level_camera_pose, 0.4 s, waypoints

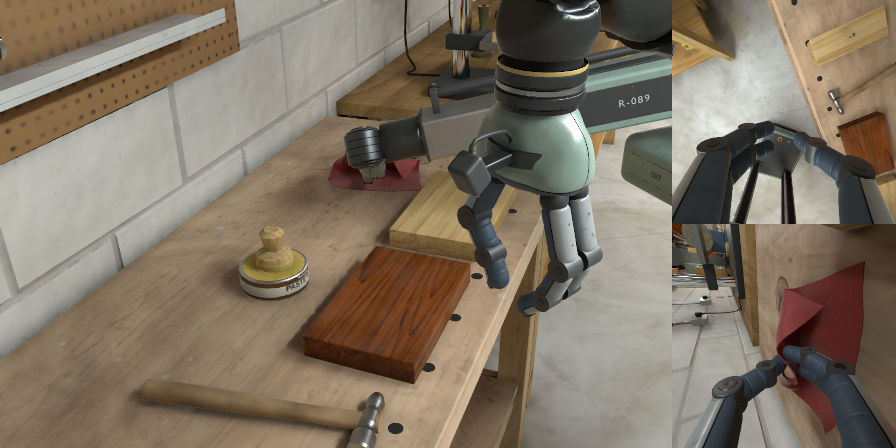R 53 554 1322, 12 44 89, -5 90 -43, 3, tips 0 -5 145, 12 7 147, -12 24 147. L 127 309 470, -2 100 1, -62 -2 78, 21, tips 0 20 145, 12 -18 146, -12 -18 146. Camera 615, -2 47 88, 100 5 0
R513638581512544589495590457003t500500500i500500500m500500500 L532577368498600501438498578021t500500500i500500500m500500500

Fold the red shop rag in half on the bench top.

R513641575501549587500587451001t500513493i500489495m500499500 L532577368498600500438499578021i500499500
